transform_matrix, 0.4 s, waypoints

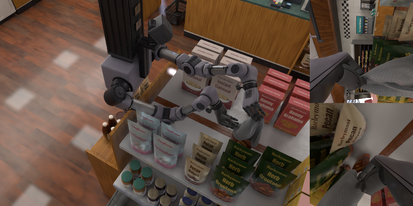R 682 -94 1541, 98 -18 -9, -9 3 -100, 0, tips 15 36 125, 21 51 126, 5 51 127, -11 47 122, -28 48 109. L 757 -116 1696, 74 -31 -59, 23 95 -21, 1, tips 15 -38 125, 21 -54 127, 5 -54 127, -11 -47 121, -28 -49 110. Base. Camera 633 -967 2736, -26 55 -79, 90 43 0
right matrix: -0.179 -0.085 0.980 0.682 -0.984 0.035 -0.177 -0.094 -0.019 -0.996 -0.090 1.541; gripper: 0.000; thumb: 0.015 0.036 0.125; index: 0.021 0.051 0.126; middle: 0.005 0.051 0.127; ring: -0.011 0.047 0.122; little: -0.028 0.048 0.109
left matrix: -0.628 0.232 0.743 0.757 -0.019 0.950 -0.313 -0.116 -0.778 -0.210 -0.592 1.696; gripper: 0.001; thumb: 0.015 -0.038 0.125; index: 0.021 -0.054 0.127; middle: 0.005 -0.054 0.127; ring: -0.011 -0.047 0.121; little: -0.028 -0.049 0.110
base: 0.000 0.000 0.000

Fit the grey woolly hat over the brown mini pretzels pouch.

right matrix: -0.215 -0.187 0.958 0.681 -0.977 0.042 -0.211 -0.098 0.000 -0.981 -0.192 1.516; thumb: 0.021 0.075 0.104; index: 0.019 0.026 0.113; middle: 0.005 0.036 0.119
left matrix: -0.633 0.255 0.731 0.760 -0.003 0.943 -0.332 -0.121 -0.774 -0.213 -0.597 1.668; gripper: 0.000; thumb: 0.021 -0.079 0.102; index: 0.019 -0.027 0.114; middle: 0.005 -0.040 0.119; ring: -0.010 -0.047 0.121; little: -0.029 -0.049 0.110
